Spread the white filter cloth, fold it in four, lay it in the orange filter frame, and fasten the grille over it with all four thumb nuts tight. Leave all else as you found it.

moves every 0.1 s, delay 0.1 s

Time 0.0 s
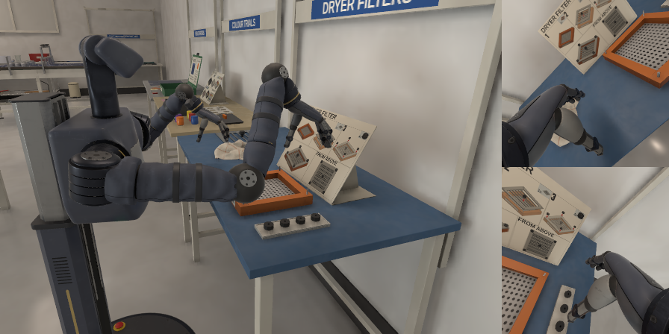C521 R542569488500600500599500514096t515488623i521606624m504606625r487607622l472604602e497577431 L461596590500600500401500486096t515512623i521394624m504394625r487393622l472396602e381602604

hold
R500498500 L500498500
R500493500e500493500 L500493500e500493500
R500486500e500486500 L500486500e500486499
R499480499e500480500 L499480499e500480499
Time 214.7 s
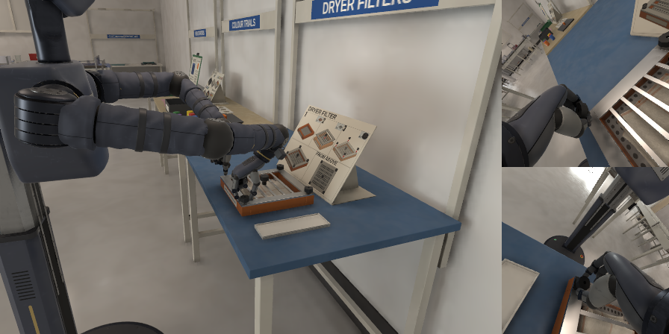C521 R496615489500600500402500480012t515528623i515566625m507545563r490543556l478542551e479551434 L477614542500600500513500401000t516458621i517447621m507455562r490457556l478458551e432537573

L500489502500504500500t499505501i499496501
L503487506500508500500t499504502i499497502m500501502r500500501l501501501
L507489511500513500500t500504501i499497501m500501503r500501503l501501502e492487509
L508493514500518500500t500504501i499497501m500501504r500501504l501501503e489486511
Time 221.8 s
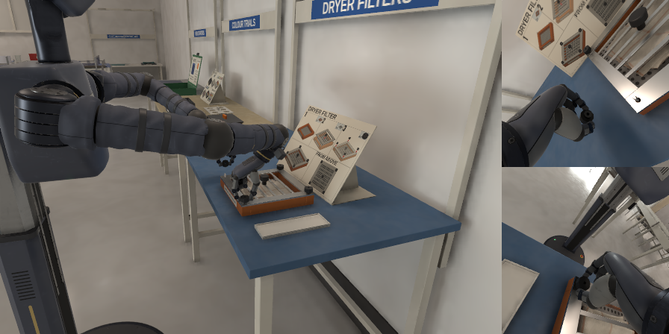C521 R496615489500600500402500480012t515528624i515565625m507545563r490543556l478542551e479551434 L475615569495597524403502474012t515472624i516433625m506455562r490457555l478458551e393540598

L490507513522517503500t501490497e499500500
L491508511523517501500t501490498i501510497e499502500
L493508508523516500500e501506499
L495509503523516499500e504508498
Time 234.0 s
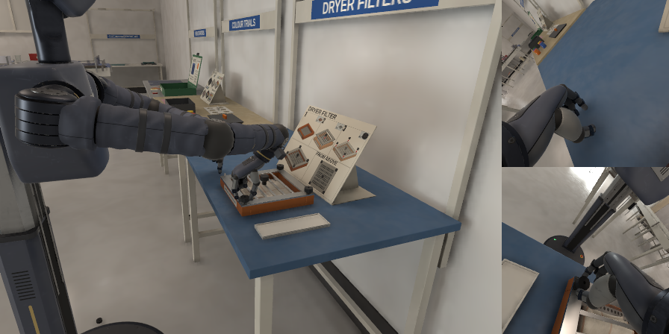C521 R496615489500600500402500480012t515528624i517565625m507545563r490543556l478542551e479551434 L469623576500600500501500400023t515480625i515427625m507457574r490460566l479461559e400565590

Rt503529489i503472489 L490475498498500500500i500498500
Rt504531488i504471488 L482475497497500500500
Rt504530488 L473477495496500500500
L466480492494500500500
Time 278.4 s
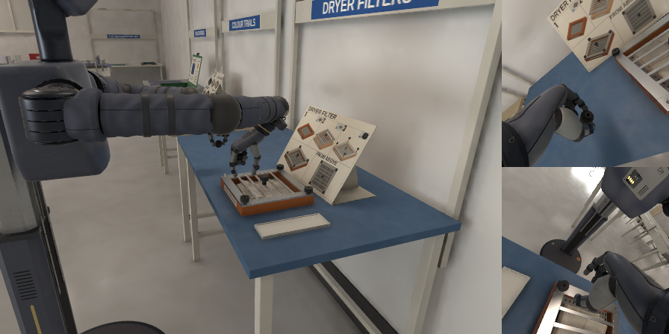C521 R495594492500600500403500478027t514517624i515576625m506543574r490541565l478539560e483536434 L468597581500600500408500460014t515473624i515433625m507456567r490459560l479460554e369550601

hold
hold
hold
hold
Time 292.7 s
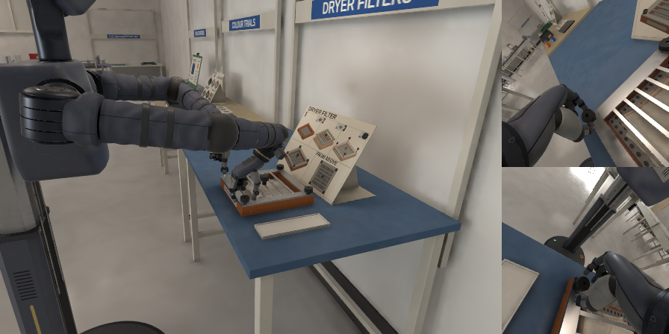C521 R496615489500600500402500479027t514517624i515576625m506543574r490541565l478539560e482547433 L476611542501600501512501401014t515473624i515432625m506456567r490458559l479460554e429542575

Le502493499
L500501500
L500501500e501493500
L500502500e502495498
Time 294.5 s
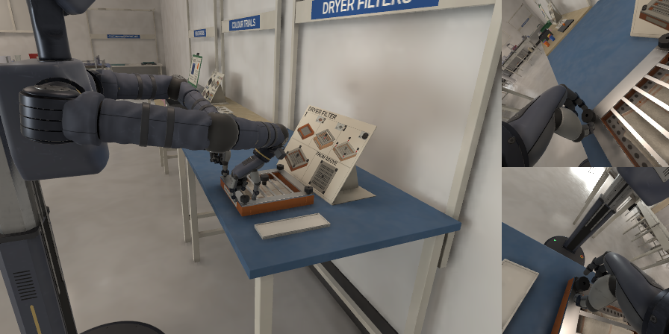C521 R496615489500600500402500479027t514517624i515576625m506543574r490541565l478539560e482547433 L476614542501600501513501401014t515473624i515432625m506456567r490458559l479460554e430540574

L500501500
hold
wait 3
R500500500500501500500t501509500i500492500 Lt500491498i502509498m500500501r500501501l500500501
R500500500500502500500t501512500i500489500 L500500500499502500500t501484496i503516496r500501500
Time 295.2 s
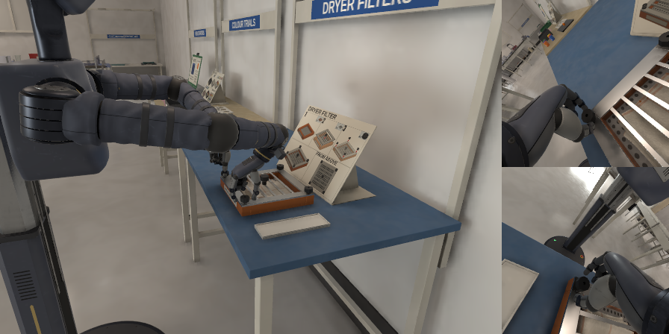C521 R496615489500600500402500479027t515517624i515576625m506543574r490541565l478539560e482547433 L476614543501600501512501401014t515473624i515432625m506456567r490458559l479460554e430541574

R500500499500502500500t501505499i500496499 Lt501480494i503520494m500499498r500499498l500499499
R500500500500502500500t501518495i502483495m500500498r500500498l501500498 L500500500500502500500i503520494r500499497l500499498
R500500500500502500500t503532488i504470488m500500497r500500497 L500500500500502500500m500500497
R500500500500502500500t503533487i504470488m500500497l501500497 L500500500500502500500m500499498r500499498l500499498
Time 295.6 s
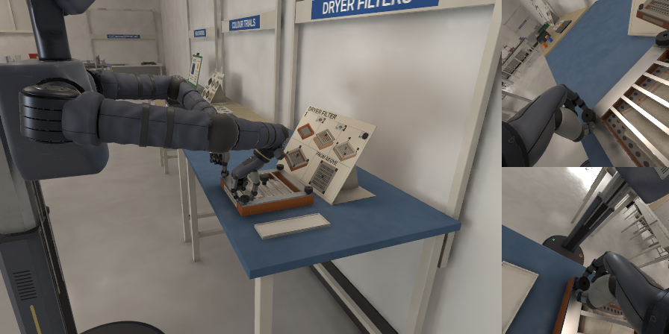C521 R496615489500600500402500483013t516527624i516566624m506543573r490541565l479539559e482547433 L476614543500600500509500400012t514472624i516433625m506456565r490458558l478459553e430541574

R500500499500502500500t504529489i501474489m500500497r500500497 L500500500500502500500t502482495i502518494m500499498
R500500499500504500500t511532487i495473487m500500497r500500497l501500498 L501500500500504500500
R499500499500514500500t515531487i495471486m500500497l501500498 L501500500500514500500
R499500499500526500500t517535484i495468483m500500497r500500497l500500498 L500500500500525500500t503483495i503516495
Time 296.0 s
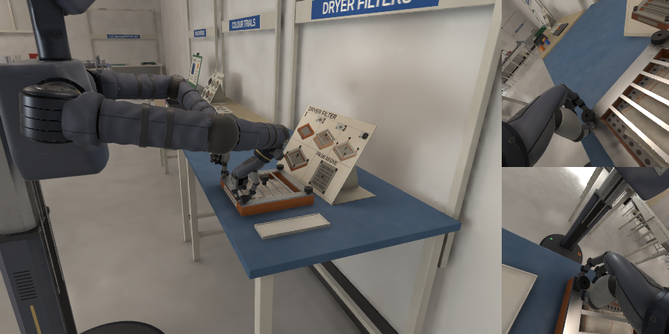C521 R496615489500600500401500489009t508530623i522564624m506543569r490540561l479539556e482547432 L476614543500600500503500400013t513472624i515434625m506455563r490457556l478458551e429540575

R499500501501537500500t515538481m500500497l500500498e506500463 L500500500500537500500t503480494i503519494e487486517
R500500500500545500500t509535485i504471487m500500497r500501497l500500498 L500500500500546500500t503484496i503516496
R500500499500549500500t505530488i503475490m500500497l500501498 L500500500500549500500i503515496e473485524
R500500498500550500500t503526490i503478491r500501498l500501498 L500500500500549500500t503483495i503517495
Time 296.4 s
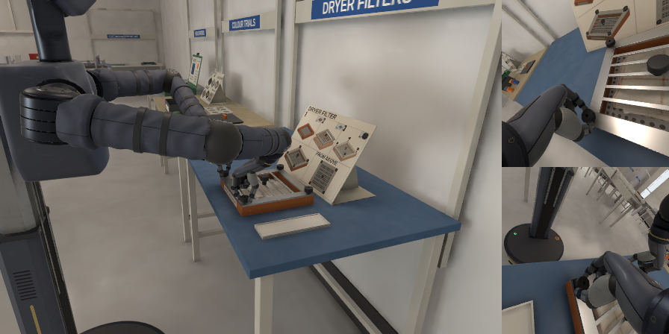C521 R496615489501600499412501547011t518528624i516565624m506543565r490541558l479540553e484548417 L476615543500600500446500416013t514472624i515433625m506455563r490457556l478458551e423535582

R500500498501550500500t503524492i504480493m500501498r500501498e498491454 L500500499500549500500t502484496i502515496r500500499e466488523
R499500499501548500500t502521493i503482494l500501499 L500501499500547499500t502485496i502514496
R499500499501541500500m500501499r499501499e498478474 L500500499499540499500i502514496e472491515
R499500499501533500500r499502499l500501499 L499500499499533500500t502484496i502515496
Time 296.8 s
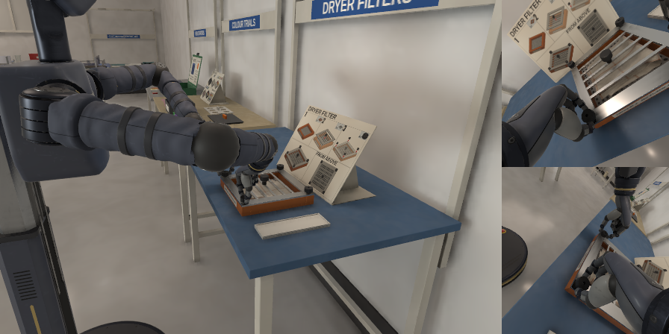C521 R496615489501600499466501594012t518528624i515566625m506544563r490542556l478541551e483544397 L476615543500600501404501473013t514472624i515433625m506455563r490457556l478458551e409530592

R500500499501530500500i503481493e501471496 L500501499500530500500t502486496i502514496
R499500499500528500500t503524492i504478492r500501500 L500500499500528500500
R499500499500525500500t502526491i504476491e500480501 L499501499499525500500t502484495i503517495
R499501499500523500500t503527490i505474490e498503495 L499501498499523500500t502487497i502514497e506479494
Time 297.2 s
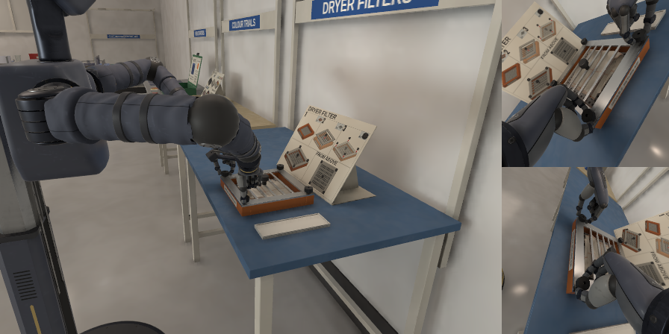C521 R496615489500600500510500600012t517528624i515566625m506545563r490543556l478542551e483531394 L476615543500600501402500517013t515472624i515433625m506455563r490457556l478458551e403525595

R499500499500523500500t503528489i505474489e498520491 L499501498500523501500t502486496i502516495
R499500500500521500500e497526491 L499501498500521501500t503481494i504522493e516472486
R499500500500516500500t505531487i502470486 L499500499500516500500t503478493i504523492e509489492
R499500500500513499500t507534485i502466484e497519496 L499500499500512500500t504474491i505526490e503498498
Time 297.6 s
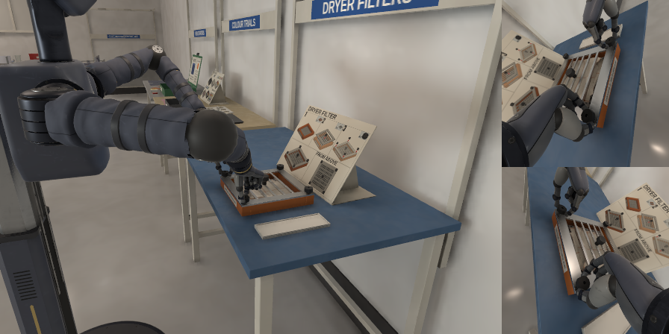C521 R496615488499600500541500591011t514529623i519566625m506545563r490543556l478542551e482537391 L477615543500600501412500548013t514472624i515433625m506455563r490457556l478458551e407514590

R499500500499512499500t509534485 L499501500500511500500t504471489i505528488e499506502
R500500499500511500500t508534485i504468485 L499501498500511501500t504471489i505530488
R500500499500510500500t507531487i504471487 L499500497500511501500t504470488i504530487
R499500500500511500500t506529488i504472488 L498500498500512500500i505529488
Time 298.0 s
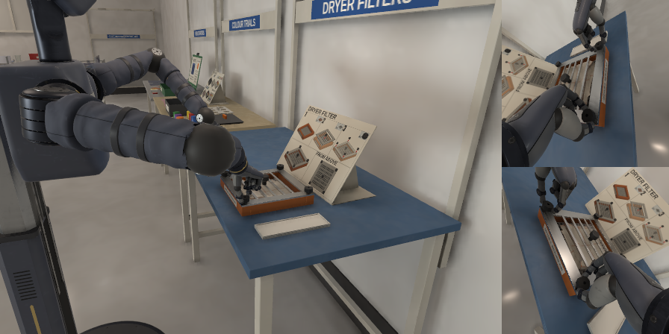C521 R496615488500600501556500583012t516529624i516566624m506545563r490543556l478542551e482543390 L477615543500600501422500562012t514472624i515434625m506455563r490457556l478458551e406516591

R499500500500511499500t505528489i504473489 L498500499500512500500t505472490i505526490
R499500500500511499500t504527490i504475490 L498500498499511501500t505474490i502526490e492522506
R499500500500517500500t503526491i504476491 L498501498500517501500t508473489i499528488e494530505
R499500500499528500500t503524491i504477491 L498500499500529501500t509471489i501528488
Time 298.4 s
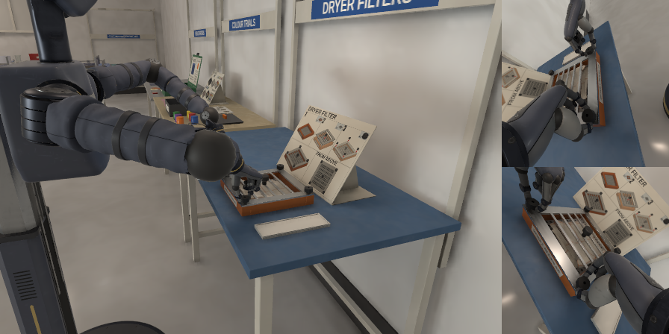C521 R496615489500600501570499571012t518528624i515566624m506545563r490543556l478542551e481546391 L477615543501600500434500575012t511471624i517434625m506455563r490457556l478458551e402526595

R499500500499536500500t503523492i504477492 L498501499500537501500t510473490i500526489e507535496
R499500500500542500500 L497500498500542501500t514467485i494533483
R499501500500547500500e502514539 L498500499500547500500t515466485i499533484
R500501500500549500500e501511544 L499501499500549500500i504533485e537508478
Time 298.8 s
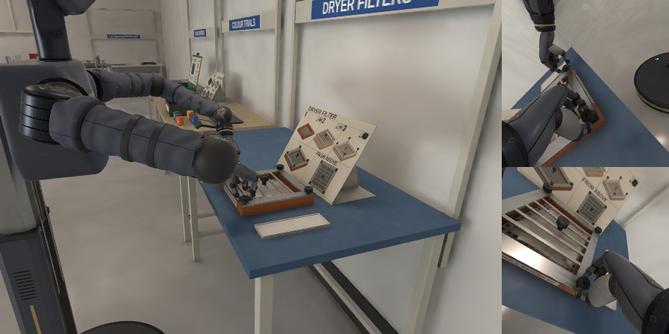C521 R496615489500600500595500530012t518529624i515566625m506545563r490543556l478542551e482552401 L477615543501600500477500597011t510471623i517434625m506455563r490457556l478458551e405540593

R500500500499549500500t501523492 L498501500500550501500t510469487i505528488
R499500500499550500500e496506545 L497501500501550501500t505473490i504525491
R499501500499549500500e499487544 L496501500502549501500t503476491i504523492
R499500500499542500500e500479537 L496500501502542501500t501478493i504521493e528497474
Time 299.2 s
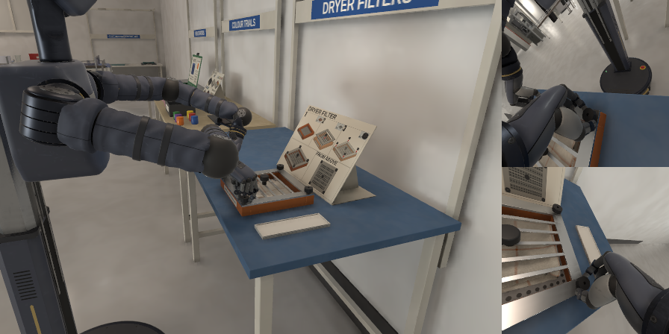C521 R496615489500600501586501448012t517528624i515565625m506545563r490543556l478542551e482556420 L478615542502600499558500582012t520471624i515434625m506455563r490457556l478458551e421543583

R499500499499533500500e499481527 L497500501501533502500t500479493i503520493e521494479
R499500499499519500500 L497501502501519501500t500480494i503519494
L498500502501507501500
hold
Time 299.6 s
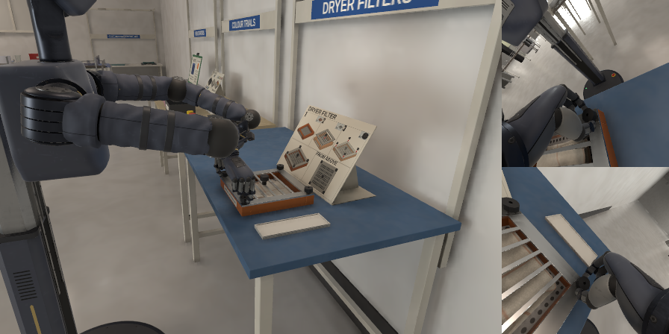C521 R496615489501600500558500419012t516528624i515565625m506545563r490543556l478542551e482549432 L477615542501600499585500552013t518472624i515434625m506455563r490457556l478458551e430541574

L498501502t502478492i503520493
L499500500500500500500t502477492i504521493
hold
hold
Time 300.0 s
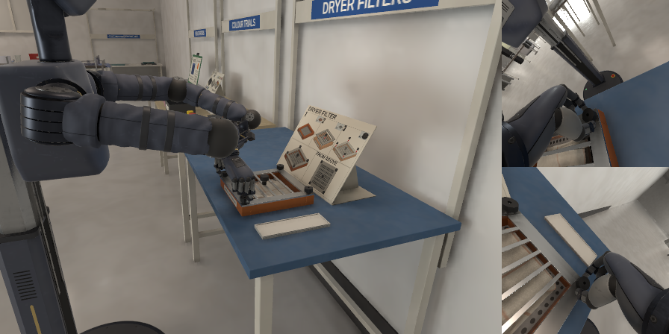C521 R496615489501600500558500419012t517528624i515565625m506545563r490543556l478542551e482549432 L477615542500600498586501551012t518472624i515434625m506455563r490457556l478458551e430542574

hold
Rt501522493i504479492 L498500502502499500500t500480493i502520493
R499500500500496500500t500510497i501490497 L498500502502496500500t500491498i501509498
R499500500500486500500t500499500i499500500 L498500502502486500500t501500500i501500500
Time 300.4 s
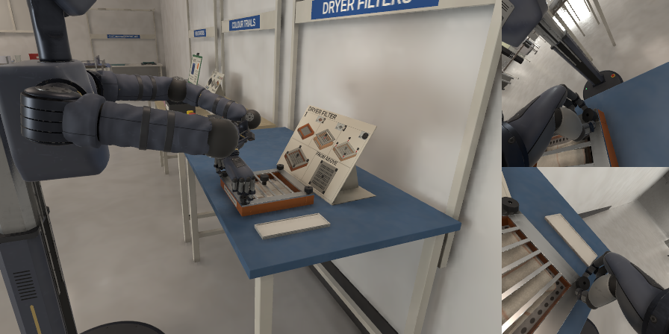C521 R496615489500600500559500419012t517528624i516566625m506545563r490543556l478542551e482549432 L477615542500600499585500552012t517472624i515434625m506455563r490457556l478458551e430542574

R500500500500474500500t500498500i499502500 L498501502501474500500t501502500i501498500
R500500500500462500500t499497500i500503500e507485477 L498501502500462500500t502502500i501497500e477500523
R500500500500454500500t499497500i500503500 L498501502500453500500t502503500i500496500
R499499500500451500500t498495500i500504500m500499504r500499502l500499501e506481465 L499499501500449500500e464496530
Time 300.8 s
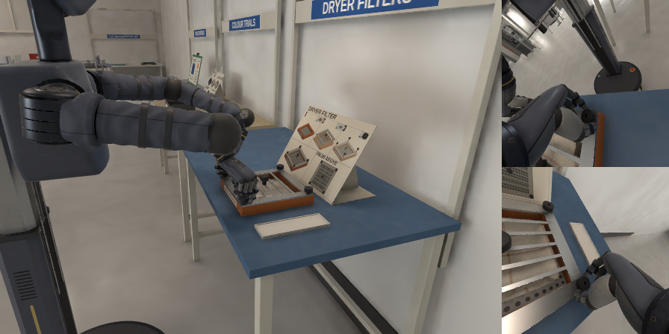C521 R496615489500600500589500454017t517524624i515569625m506545563r490543556l478542551e483546426 L477615543501600500554500584017t517475624i516431625m506455563r490457556l478458551e424542580

R499499500501451500500t499496500m500499506r500498506l501498505 L500499501500449500500
R500499499501451500500t499498500m500500507r500499504l501499504e502482458 L500499500500449500500t499503500m500501505r500501502l500500502
R500499499500451500500m500500506r500497504l500500505 L499499500500450500500t498502500i499499500m500502507r500502506l501502505
R500499500500455500500m500500505r500498504l500499504 L500499500500455499500m500502508r500501505l501503505e472483515
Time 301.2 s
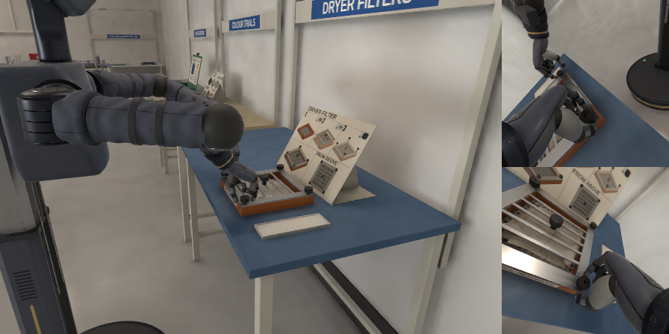C521 R496615488500600499596500527022t516521624i515572625m506544569r490542560l478540555e485538409 L477615543500600501481499598021t517478624i516429625m506456565r490458557l478458552e409540592

R500499500501461500500l501499504e497486474 L500500500500459499500t498501500m500500506r500501503l501502505e486488507
R501499500501466501500m500500502 L500499500499464499500m500500504r500502503l500500503
R502499501501472501500m500500502r500500502 L499499500499472499500r500502503l500500502e502467498
R502499501501477500500l500500501 L499499500500477500500r500501503l500500502e507468496
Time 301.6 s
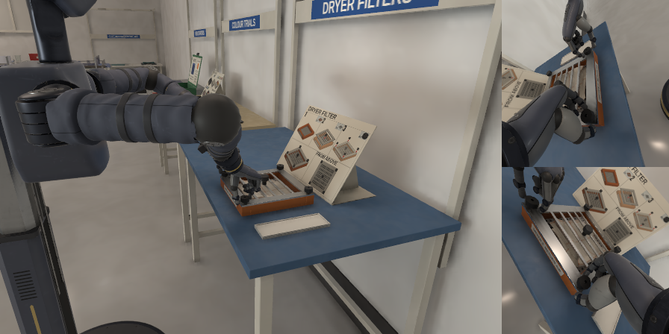C521 R496615488500600499566500576022t516521624i515573625m506543573r490540564l479539559e484532398 L477615543500600500430500571022t515479624i515428625m506457573r490460562l478460558e399534597

R501500500501479500500r500501501 L500499500500479500500m500500501e499491500
R500500500500479501500r500501501 L499501499499479500500r500499502e492510504
R500499501500482500500 L500500500500481500500e489518506
R500499501500486500500 L500500501500485500500
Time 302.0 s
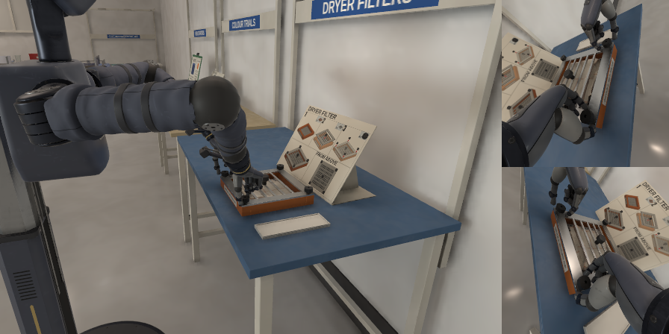C521 R496615488500600500538500593022t516521624i515573625m506543574r490540566l479539560e484524398 L476615542500600500411500546022t515479624i515428625m506457574r490460565l478461559e399528596

R499500500500488500500 L500500501500487499500e493514503
R500500499500488500500e497477520 L500500500500488499500
R501500499500489500500 L500500500500489500500
R502499501500490500500 L500499500500489500500
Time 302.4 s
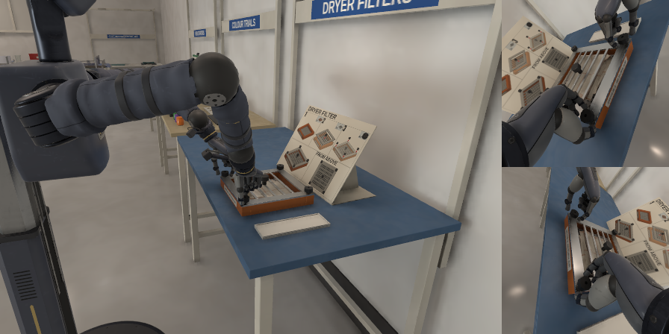C521 R496615488500600500519500598022t516521624i515573625m506543574r490540566l479539560e483515405 L476615543500600500404500527022t515479624i515428625m506457574r490460566l478461559e396535598

R500500501500489500500 L500500499500489500500
R500501498500488500500 L501500499501489500500
R500500498500487500500 L500500499501487500500
R500500500500479500500 L500500500500479500500
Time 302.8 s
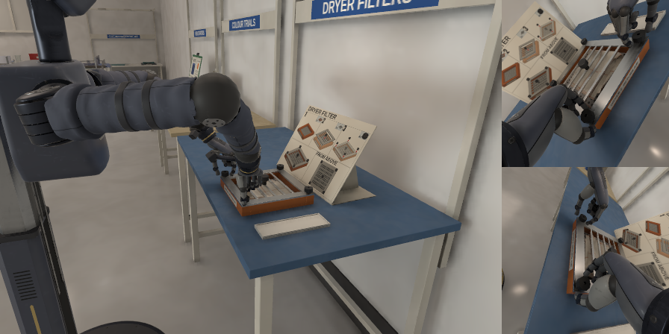C521 R496615488500600500502500600022t516521624i515573625m506543574r490540566l479539560e484523400 L477615543500600500400500510022t515479624i515428625m506457574r490460566l478461559e397537597

R499500501500470500500e498556489 L499500500500470500500
R500500500500464500500e497555500 L500500500500465500500
R502501497500458500500 L501500499500458500500
R501500499500452500500 L501500499500452500500
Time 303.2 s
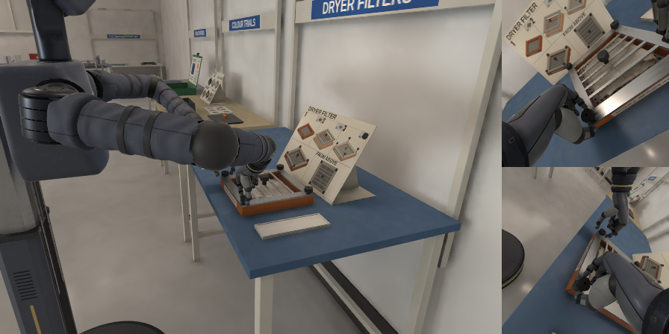C521 R496615488500600500456500590022t516521624i515573625m506543574r490540566l479539560e483543396 L476615543501600500407500463022t515479624i515428625m506457574r490460566l478461559e402542595

R499500501500450500500 L500501500500451501500e538514475
R499500502500450500500 L500501501500451501500
R500499501499450499500e499498554 L500500500501450501500e533515472
R500499501499452499500 L499501499500452501500e532504472
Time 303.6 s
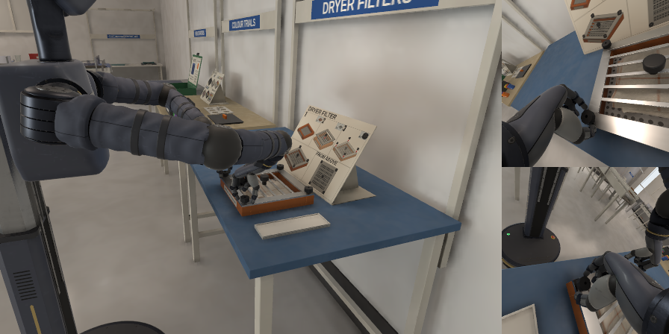C521 R496615488500600501407499536022t516521624i515573625m506543574r490540566l479539560e484549414 L477615543501600499458500409022t515479624i515428625m506457574r490460566l478461559e417549585

R500498501499459499500e495491543 L499500498500460501500e527489478
R500499500499469499500 L500499499501470501500e522485482
R501499500499483499500 L500499500501483501500
Le504495497
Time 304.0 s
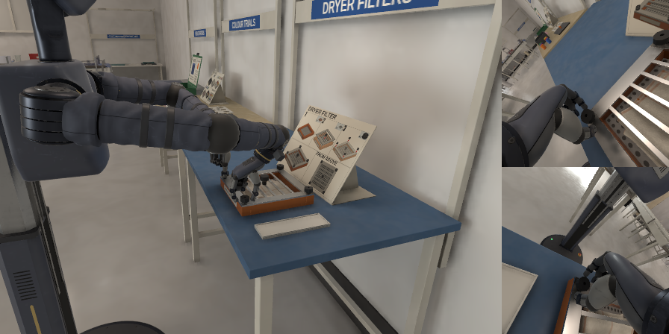C521 R496615489499600501402500482022t516521624i515573625m506543574r490540566l479539560e482547431 L477615543500600500511500401022t515479624i515428625m506457574r490460566l478461559e428547575

R500500500
hold
Rt499504500i500497500 Lt500495500i500504500
Ri500492500 L500500500500501500500
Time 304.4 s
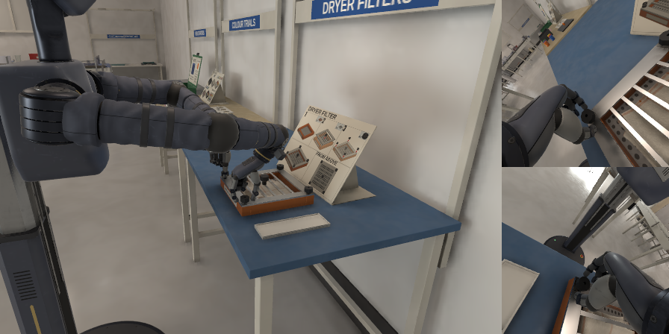C521 R496615488500600500402500480022t516521624i515573625m506543574r490540566l479539560e482547433 L476615543500600501513501401022t515479624i515428625m506457574r490460566l478461559e429546574

R500500500500502500500i500497500 L500500500500502499500i500505500
Rt500503500i500497500 Lt500496500i500505500
R500500500500502500500t500503500i500497500 L500499500499502500500t500496500
R500500500500502500500t500503500 Lt500492498i501508498
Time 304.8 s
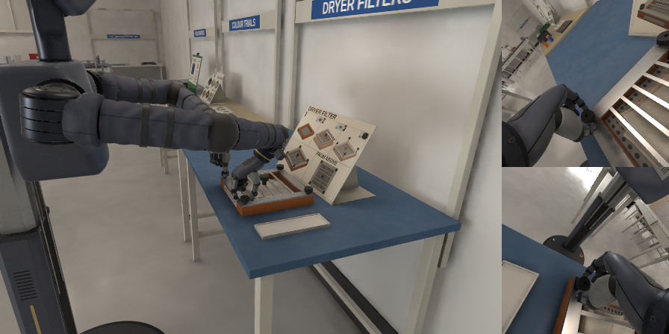C521 R496615489500600500402500482016t515525624i515568625m506543574r490540566l479539560e482547433 L476615543501600500510500401014t515474624i515432626m506457574r490460566l478461559e429546575

R499500500500505500500t500499500i500501500 L500500500500505500500t502476492i504524491m500500498r500500498l501500498
R500500500500515500500t502516495i503484495m500500498r500500498l500500499 L500500500500515500500t504463484i507536483m500500497r500500497
R500500499500527500500t503532488i505470488m500500497r500500497l501500497e505500474 L500499500500527500500t504466485i506533484m500500497l501500497
R500500499500538500500t505541481i507461480m500500497 L500500500501538500500t504466485i506533484m500500497r500500497
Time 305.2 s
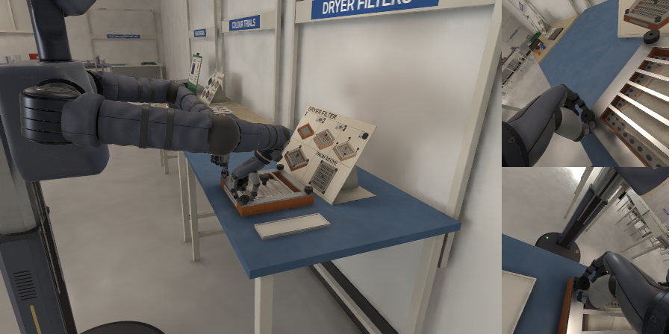C521 R496615489500600500400500499013t514527624i516566625m506543573r490540565l478539559e482547430 L477615543500600500493500400011t516472624i515435625m506457572r490460564l479461558e427545576

R500499499500546500500t506540481m500500497r500500497l501501497e505499452 L500499500501546500500t503468486i506531486m500500497r500500497l500500498e478484522
R500499499501549500500t508541481i505462480m500500497r500500497l501500497 L500499500500549500500t502470488i505529488m500500497l500500498
R500499499501550500500t509539482i506463481m500500497e500494449 L500500500499549500500t502473490i505526490m500500497r500500497l500500498e467484525
R500499500500550500500t509536485i505466484m500500497r500500497l500500498 L500499500499549500500t502476492i504524492m500500497l500499498
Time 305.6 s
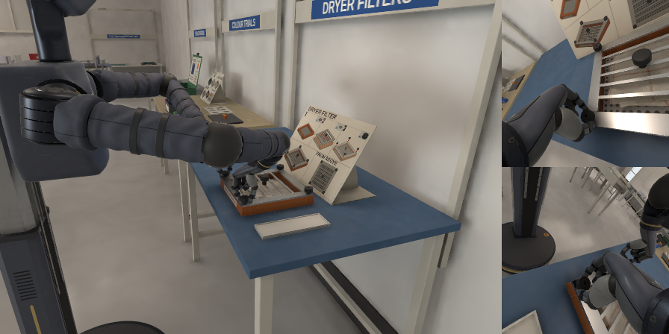C521 R496615489500600500422500563011t512528623i516565625m506543569r490540561l479540555e484547411 L477615543500600500431500428011t515472624i517435625m507457568r491460561l479460555e418539586

R500499500500548500500t509532487i505470487m500500497l500500498 L500499499500547499500t504477493i500523492m500500497r500499497l500499498
R500499499501540500500t507528489i504474489m500500497r500501497l500500498e498478474 L500499499500540499500t506476492i498524491m500500497l500499498e474489515
R500499499501533499500t506525491i504477491m500500497l500501498 L500500499499533500500t506476492i500523491m500499498l500499498
R499500499500530499500t504521493i503480493m500500497r500501498e501468496 L500500500499529500500t504480494i503519494m500499498r499499499
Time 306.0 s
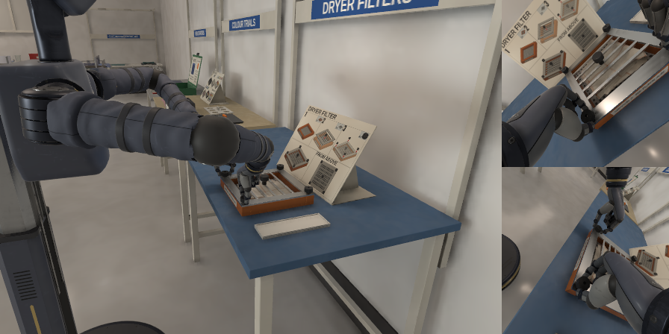C521 R496615489500600499478501597011t515528624i517565625m507544566r490541558l479540553e483540396 L477615543500600501401500486011t515472624i515435625m507457564r491459558l479459552e404533594

R498500499501527500500t505522493i501479492m500501498l500501499 L499499500500526500500t502484495i502516495r499499499l500499499
R498500499501524500500i502477492r499501499l500501499e500476503 L499500499500524500500t500486496i502514496m500499499
R498500499500522500500i503478493m500501499e500495500 L499500498499523500500t500487496i502513496r500499499
R498500499500521500500e499514491 L499500498499522501500i502514496r500498499
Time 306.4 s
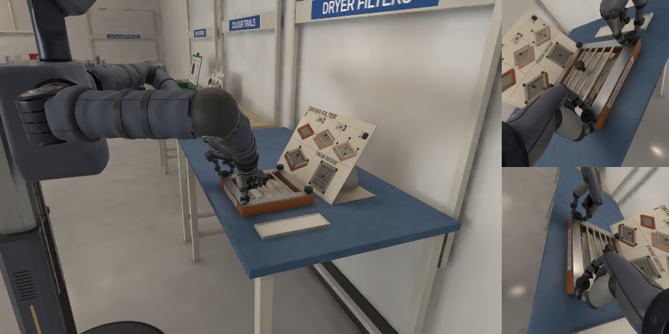C521 R496615489500600500517500599012t515528624i517566625m507544563r490541557l478541551e483529395 L477615543500600500403500525012t517472624i515434625m507455563r490458557l478458551e401528596

R498500499500521500500t505524492i502476491r500502499 L499500498500521501500t501484495i503518494
R499499499500518500500t505522493i503478492 L499499499500517500500t501480494i503520493
R499500500500514500500t504520494i504480493 L499500499500514500500t502476492i504525491e516477486
R498500500500513499500t502518495i503481494 L499499500501512500500t503474491i505526490
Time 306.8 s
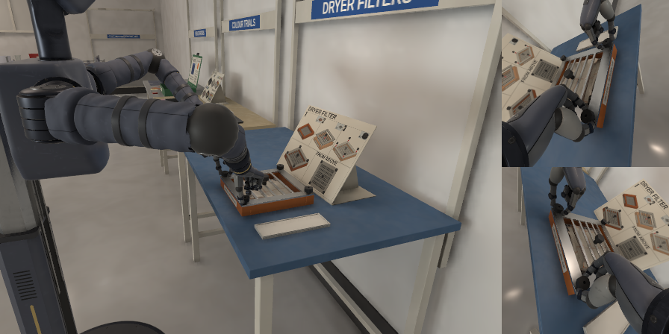C521 R496615488499600500545500590012t516528624i515566625m507545563r490543556l478541551e483535392 L477615543500600500414500552012t516472624i515434625m507455563r490457556l478458551e406517592

R498499500499513499500t502518495i503482494 L500499500501512500500e496509504
R499500500499513500500 L500500499500513500500i504525490
R499500501500512500500t502517495i503482494 L498500499499513500500i501524490
R499499500500512500500i503482494 L498499499500513500500t504475491i501523491
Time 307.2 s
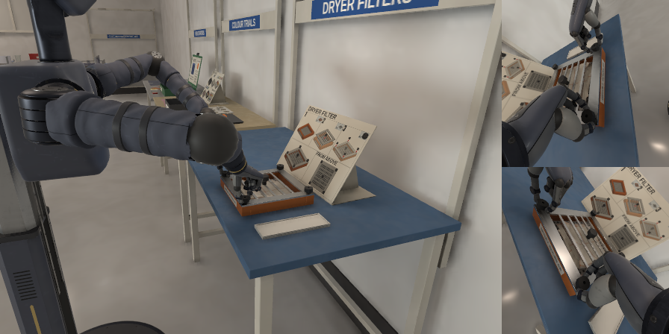C521 R496615489500600500561500579013t516528624i515566625m507545563r490543556l478541551e483539392 L477615543500600500426500567012t515472624i516435625m507455563r490457556l478458551e405519593

R499499500500517500500t503519494i503481493 L499500500500517500500t504477492i504522492
R499500500500527499500t503520494i503480493e502510515 L499500500500527500500t503478493i502521493
R499500500499534499500t503521493i504478492 L499499500500535500500t502479493i502520493
R499500500499540500500t502524492i504476491e503513531 L499500500500541500500t502480494i503519494
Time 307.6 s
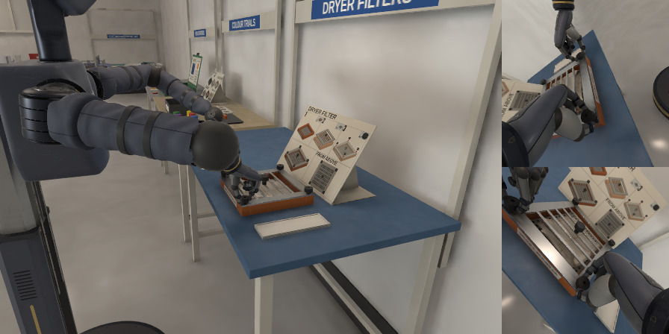C521 R496615488500600500584500555012t516528624i515566625m507545563r490543556l478541551e483543396 L477615543500600501452499588012t516472624i515434625m507455563r490457556l478458551e403531595

R499500500500546500500t503524491i504475490 L499500500500546500500t501482494i503518494e528513485
R499500500500549500500t503525491i504474490 L499500500500549500500t501482495
R500499500499550500500e497516544 L499500500500550500500t501483495i503517494
R500499501499550500500e495512544 L499499500501549501500t501482495i503518494
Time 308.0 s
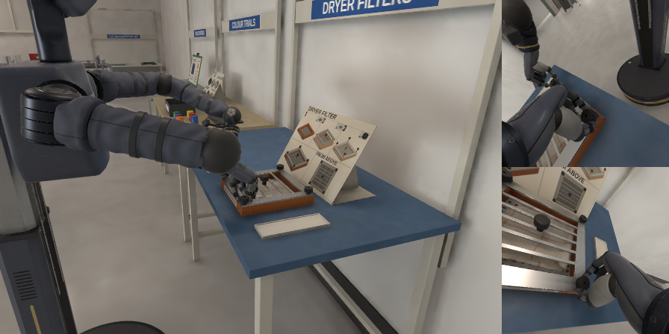C521 R496615488499600501599501488012t515528624i517566625m507545563r490543556l478541551e484550410 L477615543501600500520500598012t516472624i515434625m507455563r490457556l478458551e413538589

R499500501499550500500t504526490e495502543 L499500500501549501500t501481494i503519494
R499500501499544500500t506526491e497490537 L499500500501544500500t501478493i503520493
R500499501499535500500e497489529 L499499500501535500500
R500499500499522500500t508525491 L500499500501522501500i503521493
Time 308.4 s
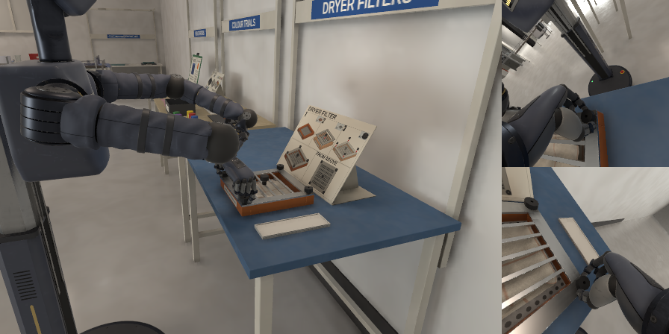C521 R496615488500600501568501427012t513528624i519565625m507545563r490543556l478541551e482551427 L477615543501600500578500562012t516472624i515435625m507455563r490457556l478458551e428539577

Re499497508
L499499500500501500500
R500499501500500500500t508525491i500476490
Rt507522493i500477491 Lt501481494i503518494
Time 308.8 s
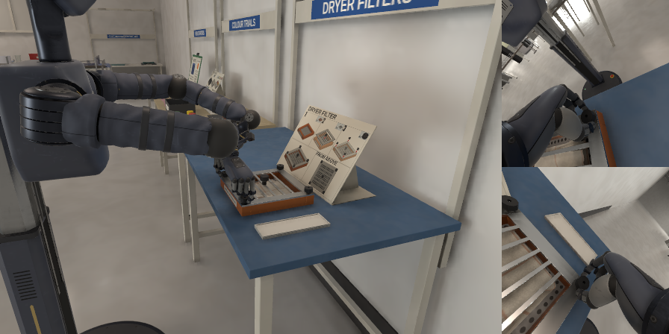C521 R496615488500600500558500419012t515528624i519565625m507545563r490543556l478541551e482549432 L477615543500600500586500552012t516472624i515435625m507455563r490457556l478458551e431539573

Rt503510497i500490497 Lt500491498i501508498
R501499500500498500500t498500500i502500500 L500499500500498500500t500501500i500499500
R501499501500489500500t498498500i502501500 L500499500500489500500t500502500i500498500
R501500501500478500500t498497500i501502500 L500500500500478500500t500503500i500497500
